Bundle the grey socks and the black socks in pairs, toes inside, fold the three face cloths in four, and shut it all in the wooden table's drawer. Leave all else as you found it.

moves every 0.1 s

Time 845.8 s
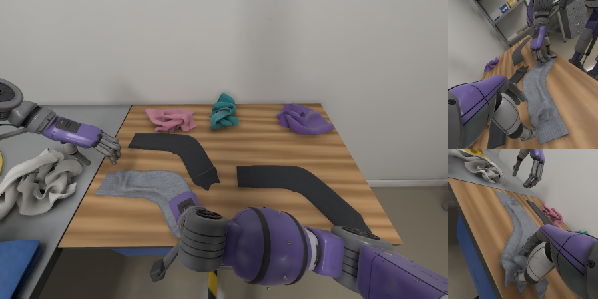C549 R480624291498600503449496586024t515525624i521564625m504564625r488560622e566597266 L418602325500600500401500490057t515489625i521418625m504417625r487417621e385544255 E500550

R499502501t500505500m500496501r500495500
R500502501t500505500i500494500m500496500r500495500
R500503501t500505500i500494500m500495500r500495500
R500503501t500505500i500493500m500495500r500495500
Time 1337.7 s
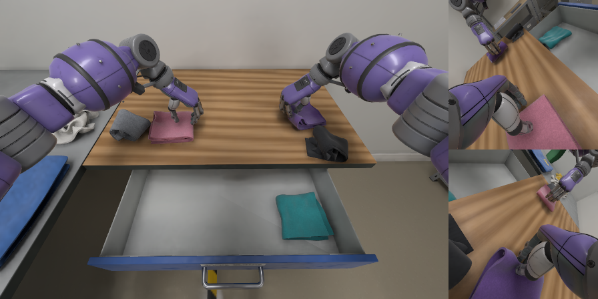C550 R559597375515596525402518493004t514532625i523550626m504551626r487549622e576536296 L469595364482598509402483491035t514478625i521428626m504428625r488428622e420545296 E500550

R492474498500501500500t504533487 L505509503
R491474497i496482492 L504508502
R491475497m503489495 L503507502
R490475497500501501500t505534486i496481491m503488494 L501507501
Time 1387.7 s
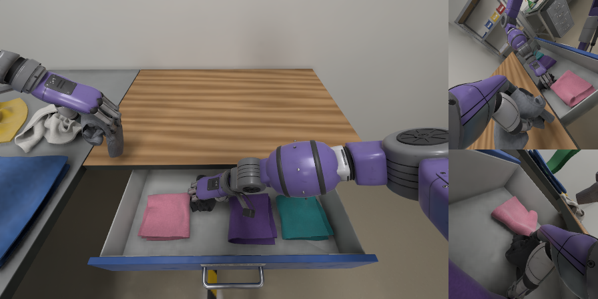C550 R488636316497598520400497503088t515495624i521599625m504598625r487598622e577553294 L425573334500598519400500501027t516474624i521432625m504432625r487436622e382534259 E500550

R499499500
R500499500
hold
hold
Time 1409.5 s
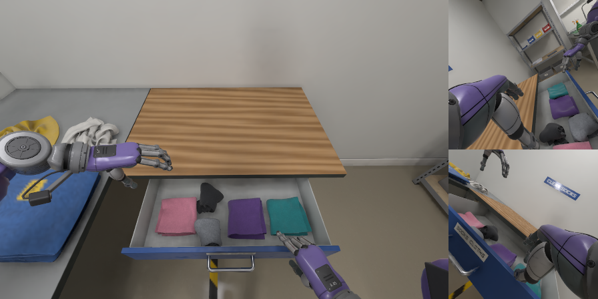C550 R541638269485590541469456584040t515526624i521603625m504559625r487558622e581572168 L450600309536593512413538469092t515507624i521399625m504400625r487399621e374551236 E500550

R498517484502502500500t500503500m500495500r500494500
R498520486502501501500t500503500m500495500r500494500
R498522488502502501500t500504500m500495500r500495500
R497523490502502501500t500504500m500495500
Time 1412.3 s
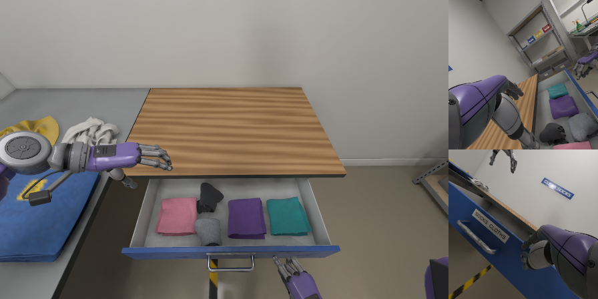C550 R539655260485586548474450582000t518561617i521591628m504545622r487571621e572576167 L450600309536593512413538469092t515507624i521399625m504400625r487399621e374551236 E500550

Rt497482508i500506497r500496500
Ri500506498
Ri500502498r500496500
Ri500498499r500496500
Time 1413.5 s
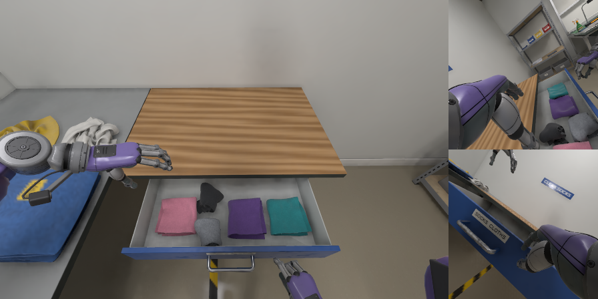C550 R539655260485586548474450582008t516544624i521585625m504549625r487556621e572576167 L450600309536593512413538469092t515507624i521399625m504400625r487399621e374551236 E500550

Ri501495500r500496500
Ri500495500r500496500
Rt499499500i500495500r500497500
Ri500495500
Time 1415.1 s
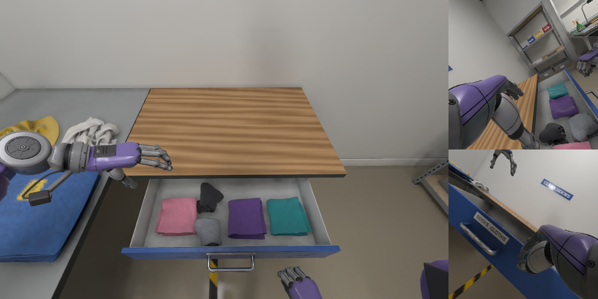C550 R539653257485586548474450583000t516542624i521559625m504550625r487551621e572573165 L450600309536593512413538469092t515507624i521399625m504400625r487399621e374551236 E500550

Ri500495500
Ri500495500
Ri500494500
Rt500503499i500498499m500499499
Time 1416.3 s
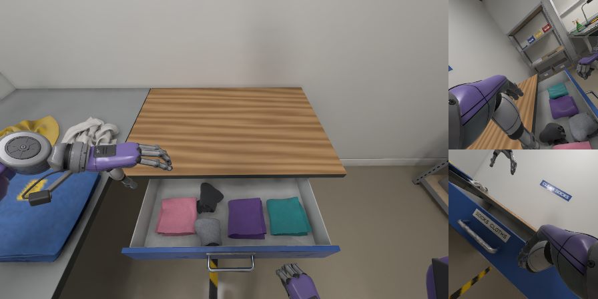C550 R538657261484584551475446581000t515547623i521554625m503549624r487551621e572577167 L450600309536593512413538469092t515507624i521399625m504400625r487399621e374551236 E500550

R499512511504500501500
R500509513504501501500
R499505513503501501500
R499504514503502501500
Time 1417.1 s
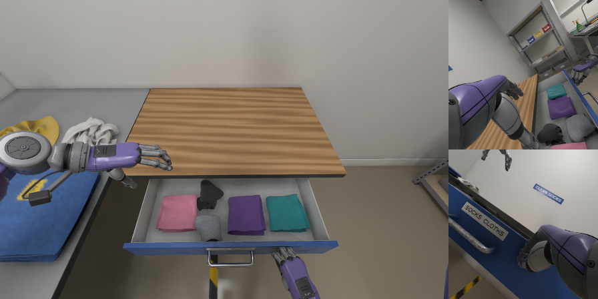C550 R538661274484578561480437575000t515547623i521554625m503548624r488549621e568588176 L450600309536593513413538469092t515507624i521399625m504400625r487399621e374551236 E500550

R500502520503502501500
R500502520503502500500
R500501519503502500500
R500501519503503501500
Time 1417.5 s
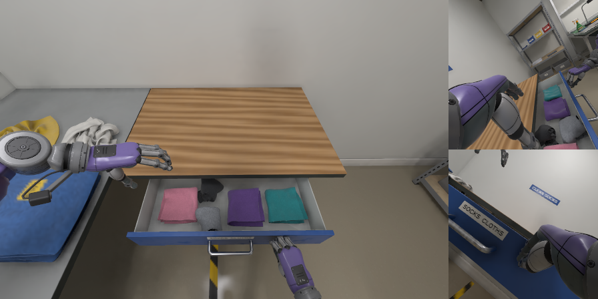C550 R538662282485575565483434573000t515546623i521554625m504548624r488549621e565592180 L450600309536593513413538469092t515507624i521399625m504400625r487399621e374551236 E500550

R500501520503503501500
R500501520503502501500
R500501520503502501500
R500501519502502500500
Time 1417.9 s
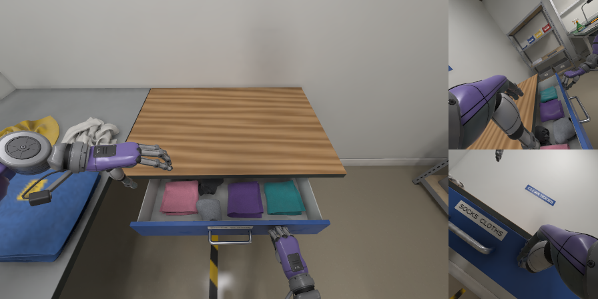C550 R538662290487571569487430570000t515546623i521554625m504548624r488550621e562597186 L450600309536593513413538469092t515507624i521399625m504400625r487399621e374551236 E500550

R500502518502502500500
R500502518502502501500
R500501519502502500500
R500501519503502500500
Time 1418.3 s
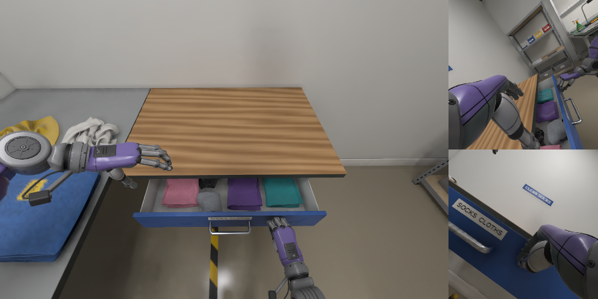C550 R538663298489569572489427568000t515546623i521554625m504548624r488550622e559600191 L450600309536593513413538469092t515507624i521399625m504400625r487399621e374551236 E500550

R500501518
R500501518502502500500
R500501519502502500500
R500502519502502501500
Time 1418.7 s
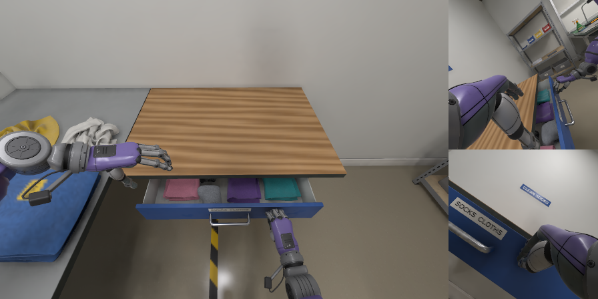C550 R538663306490566574491425565000t515546623i521554625m504548624r488551622e557603197 L450600309536593513413538469092t515507624i521399625m504400625r487399621e374551236 E500550

R500502519502502501500
R499501518502502500500
R500501518502502500500
R500501519502502500500
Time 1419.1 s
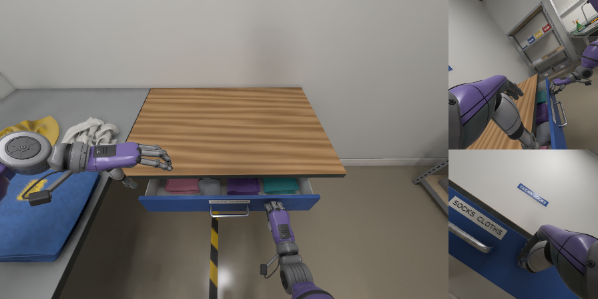C550 R537663313492563577494422563000t515546623i521554625m504548624r488551622e554606204 L450600309536593513413538469092t515507624i521399625m504400625r487399621e374551236 E500550

R500502519502501500500
R500502518502501500500
R500501518502502500500
R499501517502502500500
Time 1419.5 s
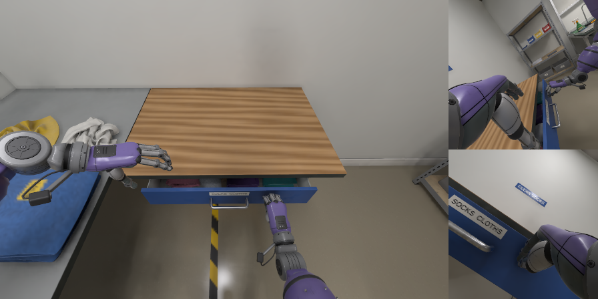C550 R537664321494560579495420560000t515546623i521554625m504548624r488551622e552608212 L450600309536593513413538469092t515507624i521399625m504400625r487399621e374551236 E500550

R499501515502502500500
R500501512
R500500509501501500500
R500500505
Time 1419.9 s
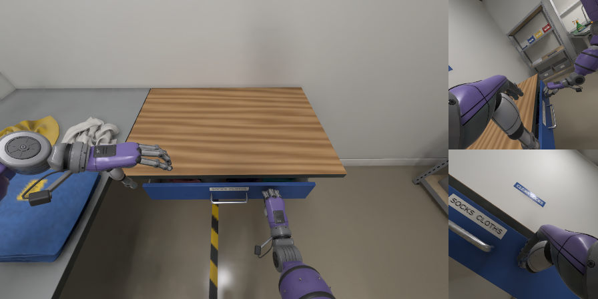C550 R537664325495559581496419559000t515546623i521554625m504548624r488551622e550609217 L450600309536593513413538469092t515507624i521399625m504400625r487399621e374551236 E500550

hold
R500500501
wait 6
R500500502
R500500504
R500500505
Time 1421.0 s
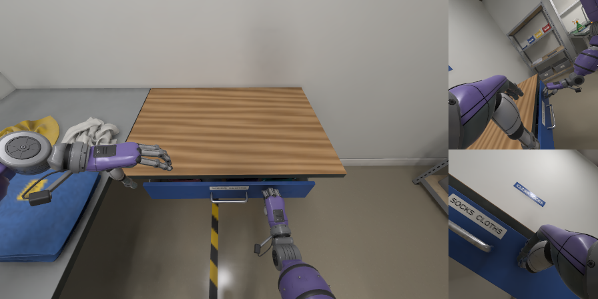C550 R537664326495559581496419559000t515546623i521554625m504548624r488551622e550609218 L450600309536593513413538469092t515507624i521399625m504400625r487399621e374551236 E500550

R500500506
R500500508
R500500509
R500500509
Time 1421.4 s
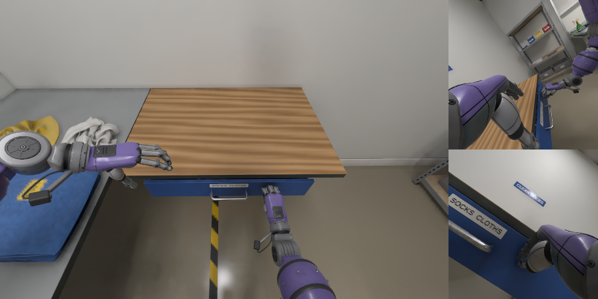C550 R537664329495559581496419559000t515546623i521554625m504548624r488551622e550609221 L450600309536593513413538469092t515507624i521399625m504400625r487399621e374551236 E500550

R500500509
R500500508
R500500507
R500501506
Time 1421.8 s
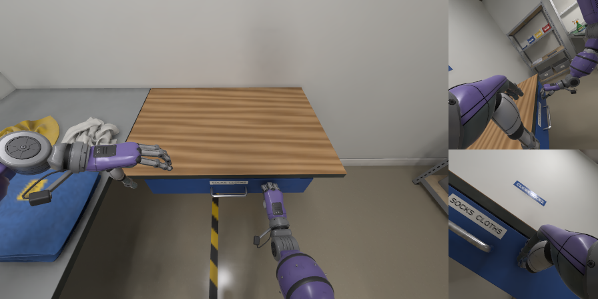C550 R537664332495559581496419559000t515546623i521554625m504548624r488551622e550609224 L450600309536593513413538469092t515507624i521399625m504400625r487399621e374551236 E500550

R500500505
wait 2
L500500501
R500500503
R500500504
R500500505
hold
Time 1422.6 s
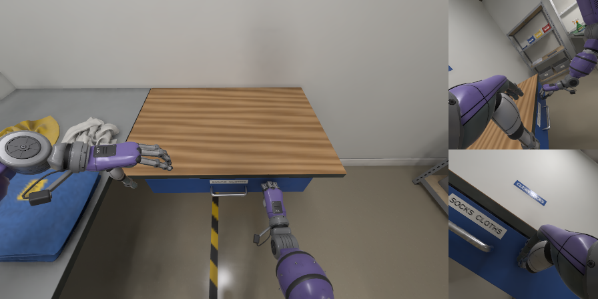C549 R544660335495559581496419559000t515546623i521552624m504548624r488551622e556605226 L456596310536593513413538469092t515507624i521399625m504400625r487399621e381547237 E500550

hold
R500501501t502512495i499495498m500502500r499505501
R500501496t500486503i500516504m499523505r499519504
R500500490t500457503i501537503m498545503r499540502
R500499485t500455503i501545500m499547501r500544499
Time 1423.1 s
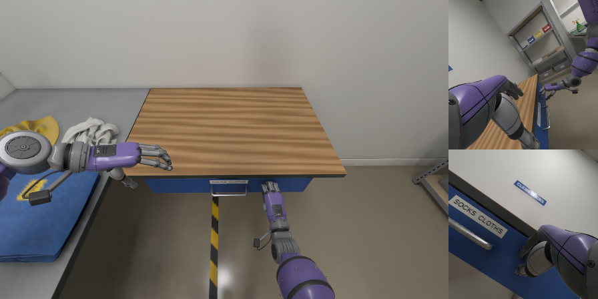C550 R537665329496559580497419559039t514520627i521573628m503575627r486577625e549609222 L450600309536593512413538469092t515507624i521399625m504400625r487399621e374551236 E500550

R500496484t500461498i500541496m500539497r500536496
R500496485i499533493m502526496r502523495
R501498483i499522493m503518496r502511496
R501498480i500502499m501503499r501500500
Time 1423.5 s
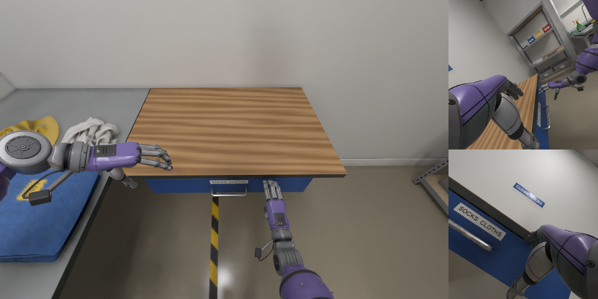C550 R538663322496559581497419559096t514493624i520613621m505610623r488607620e550608214 L450600309536593512413538469092t515507624i521399625m504400625r487399621e374551236 E500550

R501498479i500492503m500495501r500496501
R501497480500499500500i501490504m499492502r499496502
R502496482499499500500
R502495482499499500500
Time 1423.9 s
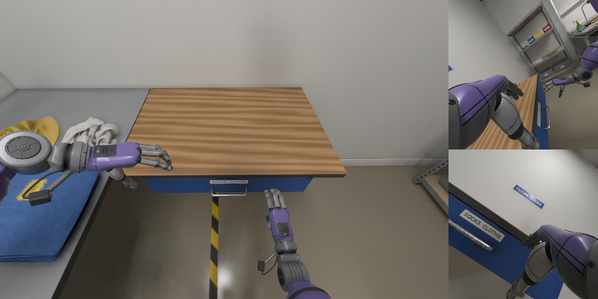C550 R538661313495560580496420560095t514492624i521602626m504602625r487603622e551607206 L450600309536593512413538469092t515507624i521399625m504400625r487399621e374551236 E500550

R502493482499499500500r500499500
R502492483499499500500
R502491483499499500500
R502490483499498500500
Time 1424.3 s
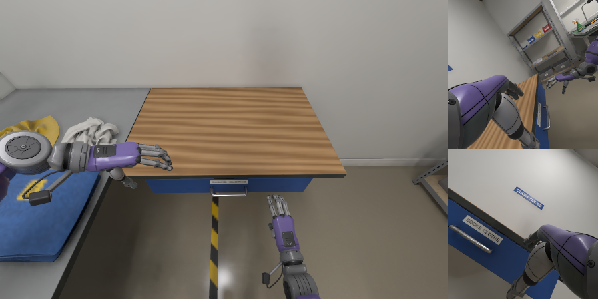C550 R539658306493561579495421561095t515492624i521602625m504602625r487602622e553604197 L450600309536593512413538469092t515507624i521399625m504400625r487399621e374551236 E500550

R503488483
R503487484499499500500
R503487484499499500500
R503486485499499500500
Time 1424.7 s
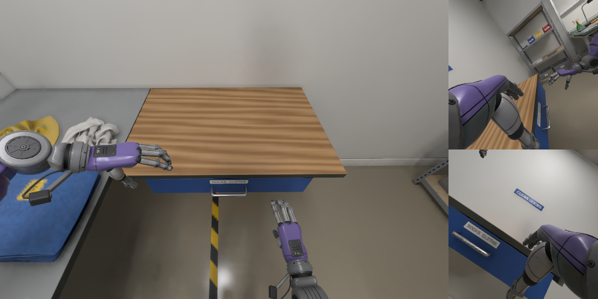C550 R540652298492563578494422562095t515492624i521602625m504602625r487602622e556599188 L450600309536593512413538469092t515507624i521399625m504400625r487399621e374551236 E500550

R503485485499499500500
R503484485499499500500
R503484486
R503486489500499500500
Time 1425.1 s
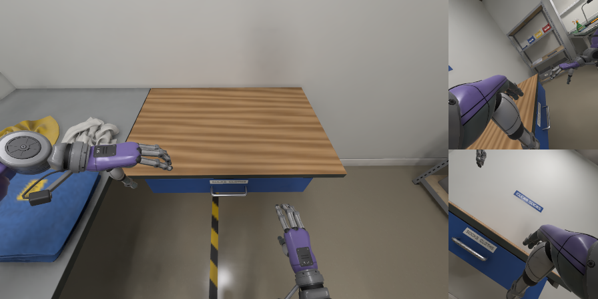C550 R541645292491564576493423564095t515492624i521602625m504602625r487602622e559594180 L450600309536593512413538469092t515507624i521399625m504400625r487399621e374551236 E500550

R502489492
R502492494500499500500
hold
R500499499
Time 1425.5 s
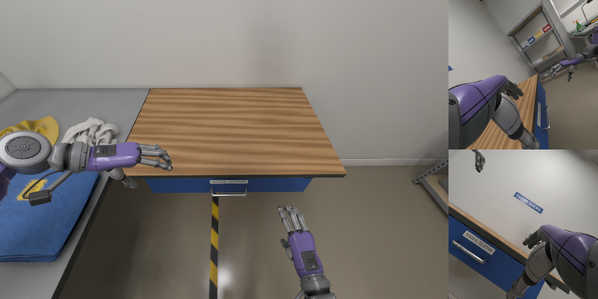C550 R542643290490564576492423564095t515492624i521602625m504602625r487602622e561591177 L450600309536593512413538469092t515507624i521399625m504400625r487399621e374551236 E500550

hold
hold
hold
hold
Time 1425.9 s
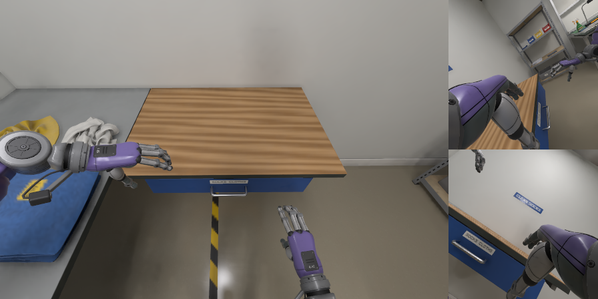C550 R542642290490564576492423563095t515492624i521602625m504602625r487602622e561591177 L450600309536593512413538469092t515507624i521399625m504400625r487399621e374551236 E500550

hold
hold
hold
hold
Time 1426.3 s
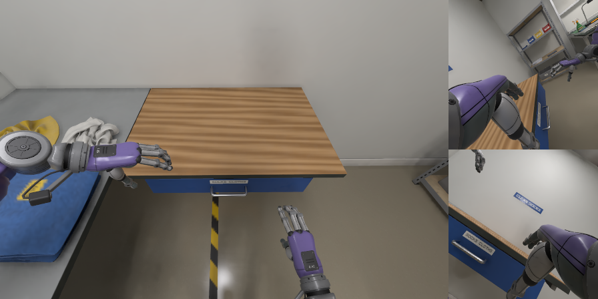C550 R542643290490564576492423563095t515492624i521602625m504602625r487602622e561591177 L450600309536593512413538469092t515507624i521399625m504400625r487399621e374551236 E500550

done
